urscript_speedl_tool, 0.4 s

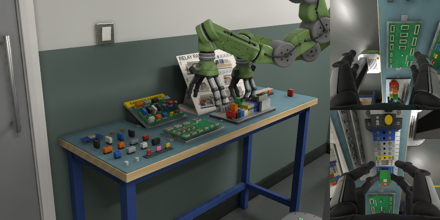R 343 446 1650, 2 100 1, 68 -1 -73, 45, tips 18 -30 147, 18 31 146, -18 19 147, -18 -20 147. L 154 383 1395, 0 100 0, -66 0 75, 126, tips 18 74 147, 18 -74 147, -18 -74 147, -18 74 147. Base. Camera 545, 0 29 96, 100 1 0

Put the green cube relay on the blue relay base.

speedl(in_tool([-0.007, 0.002, 0.020, 0.00, 0.00, 0.00]), a=5) # right
rq_move(164) # right
set_thumb([0.000, 0.000, 0.000]) # right
set_index([0.000, 0.000, 0.000]) # right
set_middle([0.000, 0.000, 0.000]) # right
set_ring([0.000, 0.000, 0.000]) # right
speedl(in_tool([-0.001, 0.000, -0.001, 0.00, 0.00, 0.00]), a=5) # left
rq_move(0) # left
set_thumb([0.000, 0.000, 0.000]) # left
set_index([0.000, 0.000, 0.000]) # left
set_middle([0.000, 0.000, 0.000]) # left
set_ring([0.000, 0.000, 0.000]) # left
set_base([0.000, 0.000, 0.000])
